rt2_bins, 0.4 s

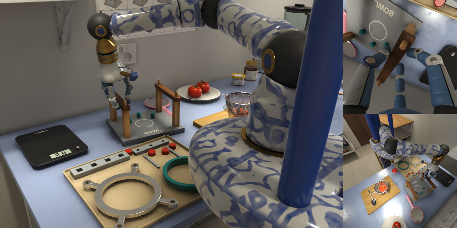R 593 69 139, 9 -22 -97, 28 94 -19, 34, tips 0 -29 155, 20 12 149, -19 12 149. Base. Camera -231 557 526, 69 -60 -42, -65 -76 1

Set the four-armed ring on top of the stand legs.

0 128 128 128 128 128 128 0 128 76 106 170 152 114 85 153 113 128 128 128
